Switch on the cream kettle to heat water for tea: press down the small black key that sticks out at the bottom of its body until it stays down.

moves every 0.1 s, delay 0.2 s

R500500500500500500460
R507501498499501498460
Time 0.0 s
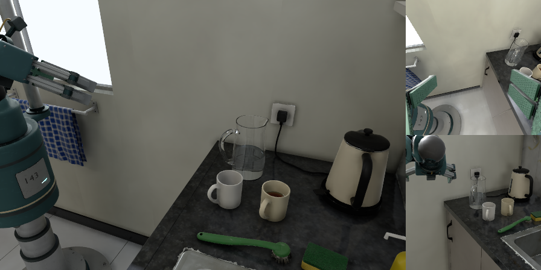C529 R413566434545559567582503442164e307437495

R518502496497501495460
R532504495494502492500
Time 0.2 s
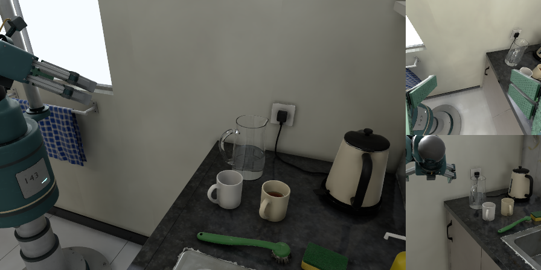C529 R413566433545559567581503442164e307437495

R544506493491504489500
R550507492489505487460
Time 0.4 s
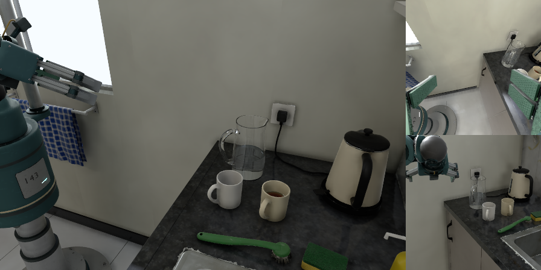C529 R419567432548559565581497442163e307437494

R552508492487505486460
R552510492486506486460
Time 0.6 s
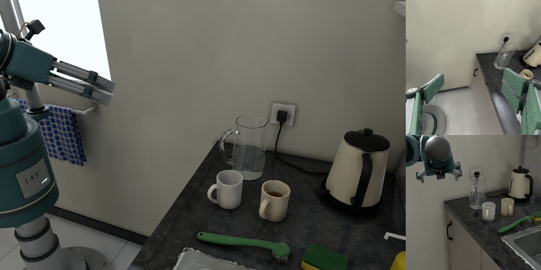C529 R429568431554559560580487441127e309437491

R551511494486506487460
R551511494485506488460
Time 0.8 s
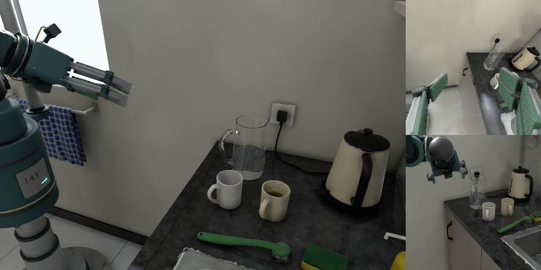C529 R441570429561559553577474441124e310437488

R551512494484506490460
R550512495484506491460
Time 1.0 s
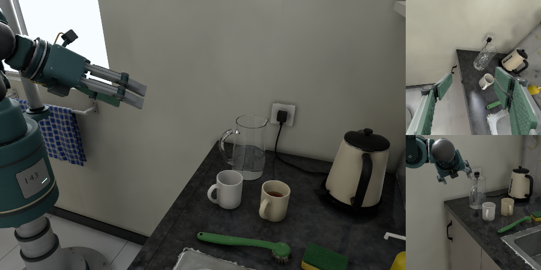C529 R452573428567559545572461442093e313437485

R551513495484506491460
R550514496483506492460
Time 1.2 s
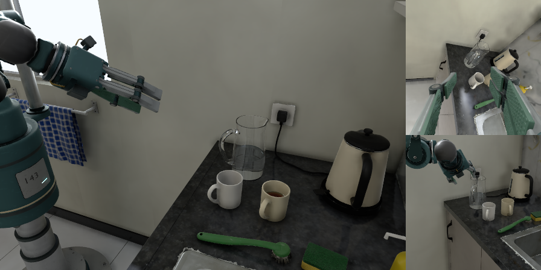C529 R463576427572559536567450445084e315437483

R550515497483506493460
R550516497482506495460
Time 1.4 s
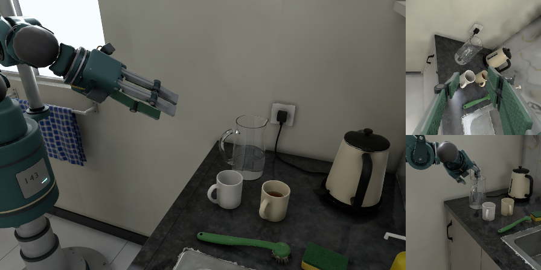C529 R475579425577558527562440450059e320437480

R550516497482505496460
R550516498482505497460
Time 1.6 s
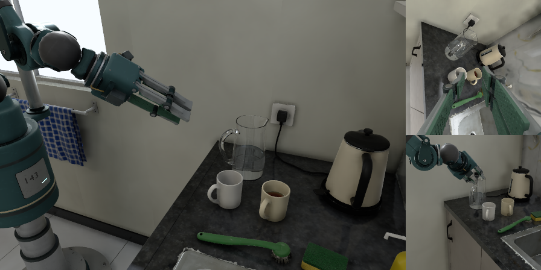C529 R486583425580558516558432455044e325438476

R550517497482505499465
R549517499482505500500
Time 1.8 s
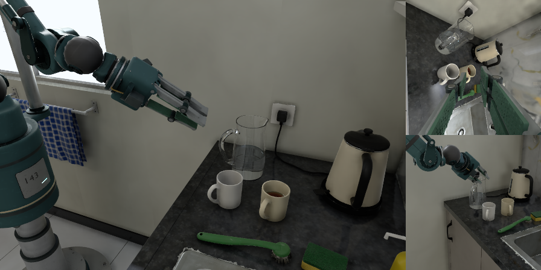C529 R497586424582557506555425463026e333439474

R549518499482505501500
R550519500485504501500
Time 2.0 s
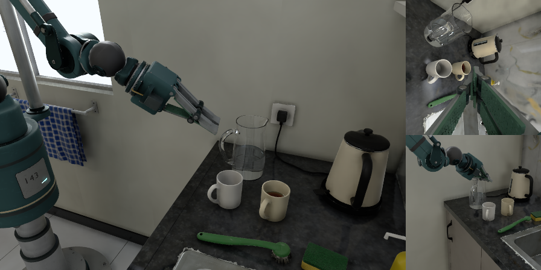C529 R508590423582557496554421472000e342440471

R549519500489503501500
R549520500493502501500
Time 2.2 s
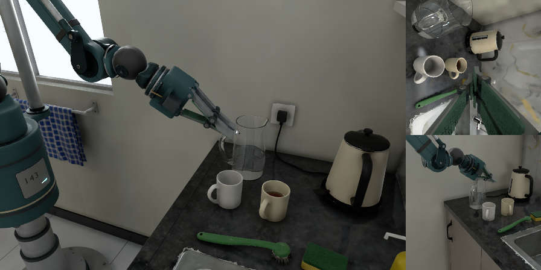C529 R519594423581556486554418480000e352443470

R549520501
R549521501500500501500
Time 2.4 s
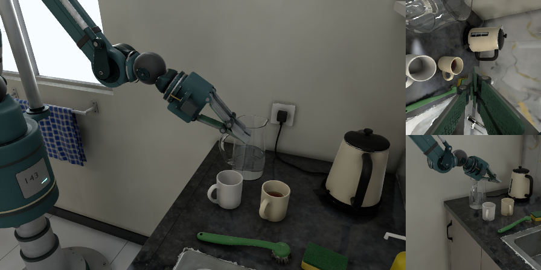C529 R529599423581556480554417485000e363446469

R548522501501500502500
R547523502501500504500
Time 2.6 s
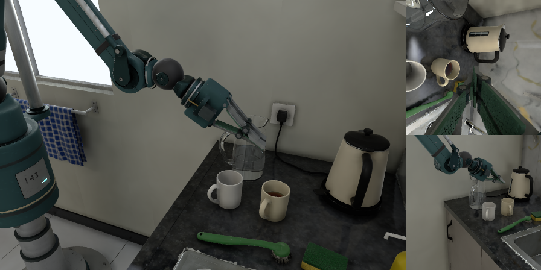C529 R540603423580556479554417486000e373451468

R547524503501500505500
R547525503502500506500
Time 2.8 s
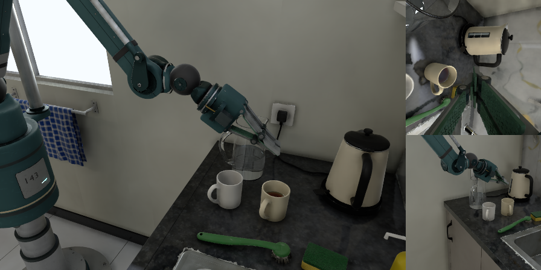C529 R551608423579558479556418485000e383456466

R546526503502500506500
R541524504502500505500
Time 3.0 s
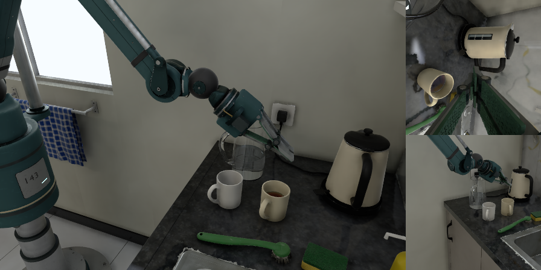C529 R561614424577561480559421485000e392461466

R535523505502500505500
R526519504501499504500
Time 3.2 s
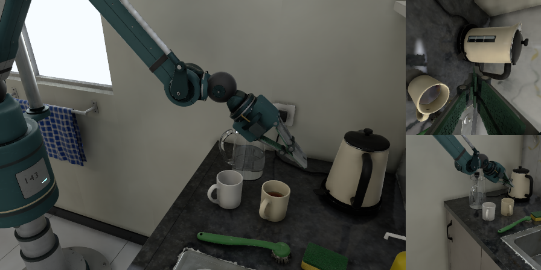C529 R571619425574565480563424484000e400467465

R518515504
R510510502500500501500
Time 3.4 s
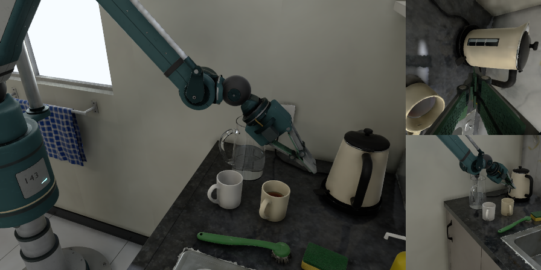C529 R578624426571568481566427483000e407472464

hold
R500500500
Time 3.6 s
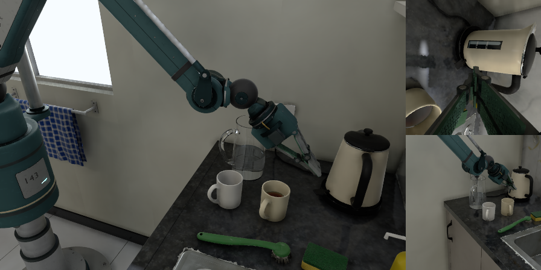C529 R581627426570569482566427483000e411475464

hold
hold
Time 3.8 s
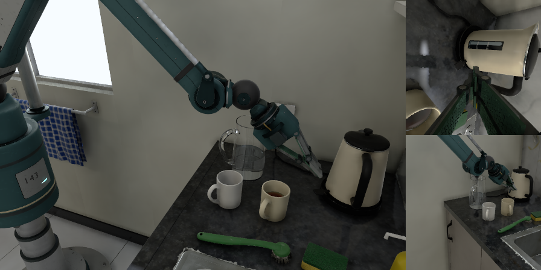C529 R582628426570569481567428483000e412476464

R503504501
R506510502
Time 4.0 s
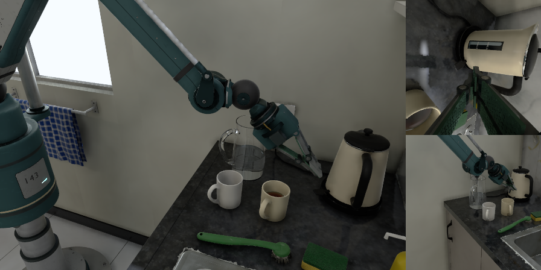C529 R582628426570569481567428483000e412476464

R510518503
R511523503
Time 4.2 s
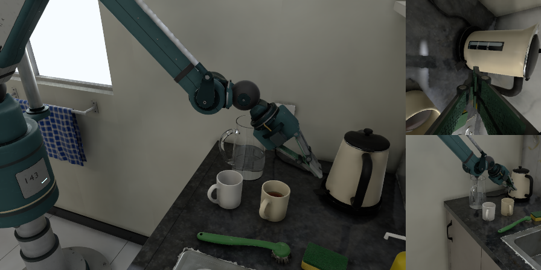C529 R583629427570569481567428483000e413477464

R510526503
R507522502
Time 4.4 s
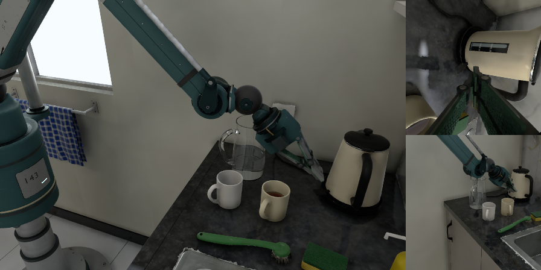C529 R585633427570569481567427483000e415480464

R504517502
R503514501
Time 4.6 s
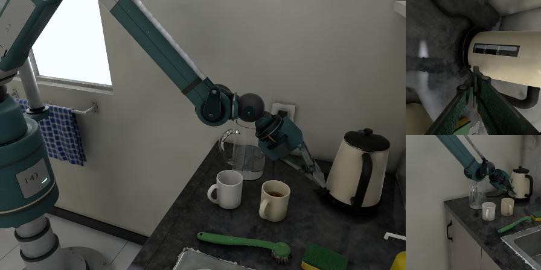C529 R587639428570569481566427483000e419484464

R501511501
R500508500
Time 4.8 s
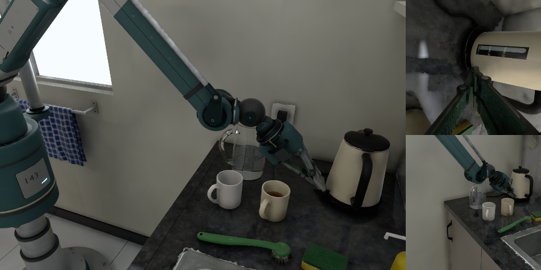C529 R588643428570569481566427483000e422486464

R500506500
R501506500
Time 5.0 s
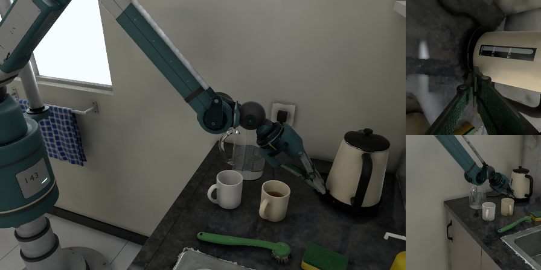C529 R588645428570569481566427483000e423488464

R500505500
R500506500
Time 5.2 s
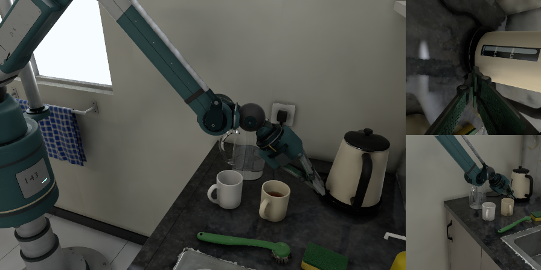C529 R588646428570569481567427483000e424489463

R500506500
hold
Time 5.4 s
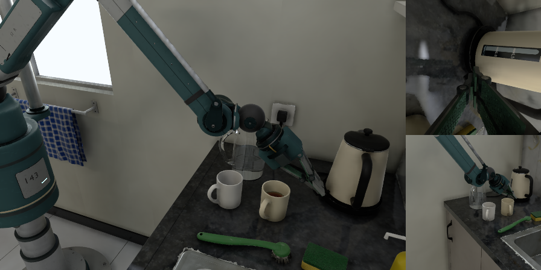C529 R588647428570569481566427483000e424489463

hold
hold
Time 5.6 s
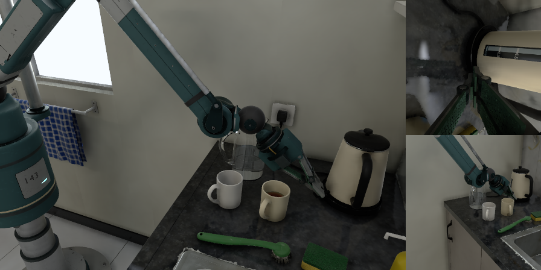C529 R588648428570569481567427483000e425490463

R500498500500500500540
R497490498500500499540
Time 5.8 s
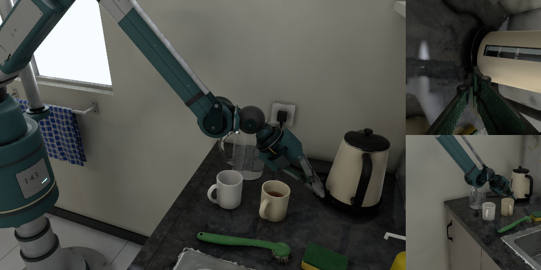C529 R588648428570569481567427483000e425490463

R494479497500500498540
R489467496500500497540
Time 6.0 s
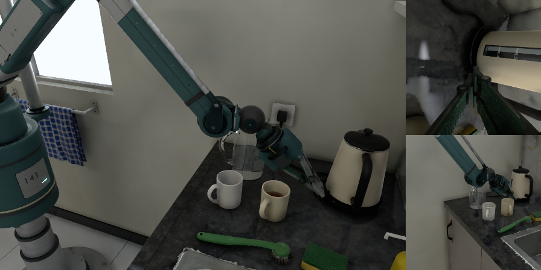C529 R588647428570569481567427483000e425490463

R485460495499500496540
R481456494499500495540
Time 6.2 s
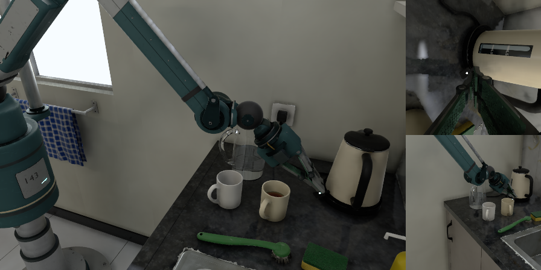C529 R586641427571568481565426483008e422487463

R479457495499500495540
R476458494499500495540
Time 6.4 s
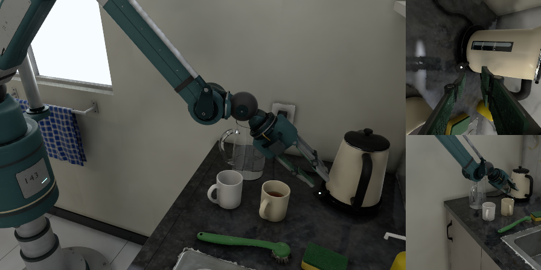C529 R582632426573565481563424483049e416481464

R475460495498500495540
R477465495498500496540
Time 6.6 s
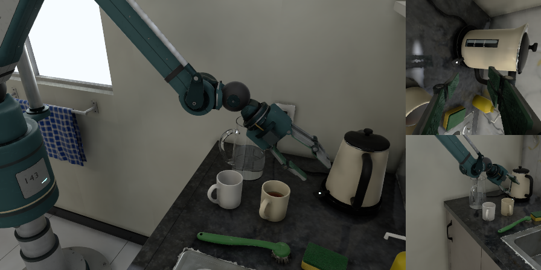C529 R578622425575563481561422484083e409474464

R481471497499500496540
R486479497499500497538
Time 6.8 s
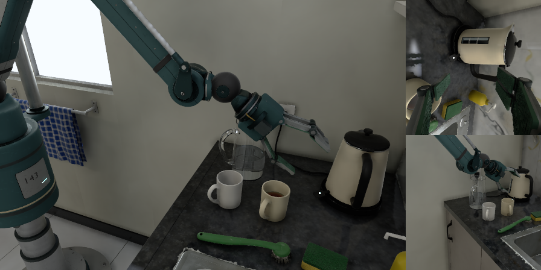C529 R572614424577561480559420485117e402468465

R490485499499500498500
R495492499
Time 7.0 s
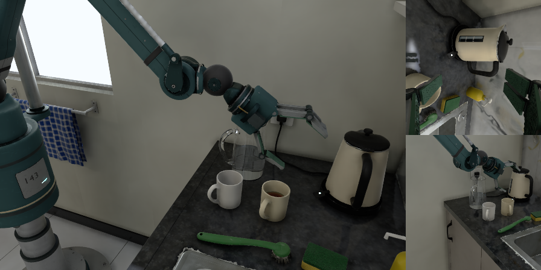C529 R568608424578559480557419485156e396463465

R498498499
hold
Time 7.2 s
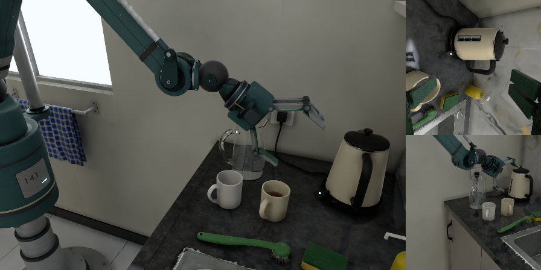C529 R566605423579558480556419486164e392461466

hold
hold
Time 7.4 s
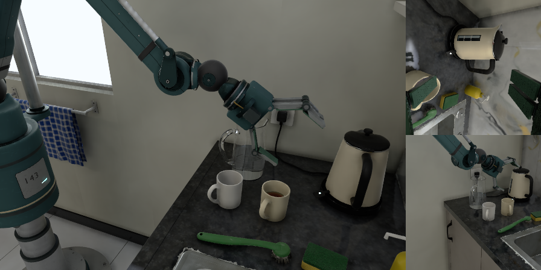C529 R566605423579558480556418486164e392461466

hold
hold
